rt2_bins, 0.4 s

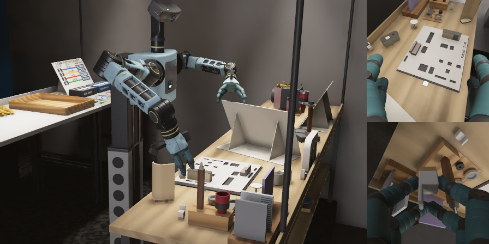R 341 -604 196, 35 20 -91, -49 87 0, 16, tips 19 -15 129, 19 17 130, -19 6 126, -19 -4 126. L 364 241 274, 16 -83 -53, -98 -18 0, 112, tips 19 66 131, 19 -66 131, -19 -66 131, -19 66 131. Base. Camera 680 -2048 743, -23 94 -25, 97 24 2

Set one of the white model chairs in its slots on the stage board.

0 117 201 155 130 134 193 252 128 128 128 128 128 128 128 128 128 128 128 128 128 128 128 128 128 128 0 128 128 128 128 128 128 128 128 128 128 128 128 128 128 128
